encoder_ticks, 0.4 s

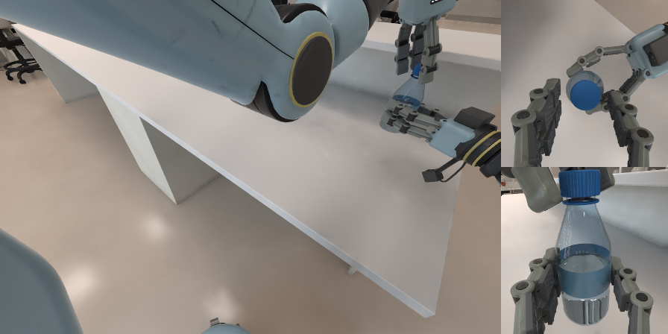R joints 40 -11 42 87 -58 -101, 659 82 130, 41 91 -1, 91 -41 0, 48. L joints 53 -10 70 11 -105 -43, 652 84 205, 24 -32 -92, -81 -59 -1, 50. Torso joints 447. Camera 135 55 343, 54 48 -69, 66 -75 0
2504,1923,2521,3033,1393,895,48,2654,1932,2847,2169,855,1560,50,447

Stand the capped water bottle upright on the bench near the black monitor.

2503,1922,2523,3033,1394,895,35,2576,1932,2962,2179,914,1670,15,447
